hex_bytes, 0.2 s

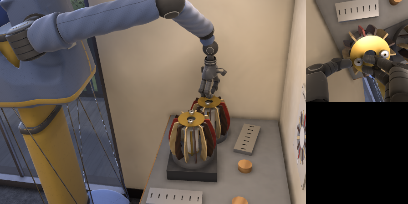R 225 841 1460, 0 100 0, -61 0 -79, 25, tips 0 -24 159, 15 23 160, -15 23 160. Base. Camera 1071, -5 51 86, 100 10 0

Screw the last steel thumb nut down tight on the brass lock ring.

7E78018037FE81E2D4D4F800800800800800800800800800800800800
